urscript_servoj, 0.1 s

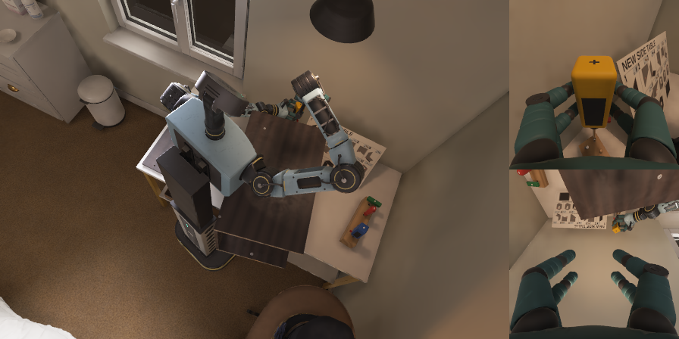R joints 136 49 -85 117 106 -100 -34, 403 -151 1458, 51 0 -86, -22 97 -13, 50, tips 19 -33 131, 19 33 131, -19 34 131, -19 -33 131. L joints 28 9 -47 56 46 2 71, 645 3 979, 82 -51 -28, -53 -85 -1, 34, tips 19 26 130, 19 -25 131, -19 -25 130, -19 26 130. Torso joints 899. Base. Camera -320 -436 2448, 34 23 -91, 69 -72 8
servoj([2.3725, 0.8477, -1.4861, 2.0490, 1.8578, -1.7374, -0.5957]) # right
rq_move(140) # right
set_thumb([0.019, -0.033, 0.131]) # right
set_index([0.019, 0.033, 0.131]) # right
set_middle([-0.019, 0.034, 0.131]) # right
set_ring([-0.019, -0.033, 0.131]) # right
servoj([0.4963, 0.1498, -0.8179, 0.9725, 0.7962, 0.0293, 1.2435]) # left
rq_move(177) # left
set_thumb([0.019, 0.026, 0.130]) # left
set_index([0.019, -0.025, 0.131]) # left
set_middle([-0.019, -0.025, 0.130]) # left
set_ring([-0.019, 0.026, 0.130]) # left
set_torso([0.899])
set_base([0.000, 0.000, 0.0000])

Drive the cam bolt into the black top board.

set_middle([-0.019, 0.033, 0.131]) # right
set_ring([-0.019, -0.034, 0.131]) # right
servoj([0.5023, 0.1485, -0.8305, 0.9597, 0.8003, 0.0389, 1.2491]) # left
rq_move(210) # left
set_thumb([0.019, -0.013, 0.112]) # left
set_index([0.019, 0.029, 0.086]) # left
set_middle([-0.019, 0.028, 0.086]) # left
set_ring([-0.019, -0.027, 0.087]) # left
set_base([0.000, 0.000, -0.0001])
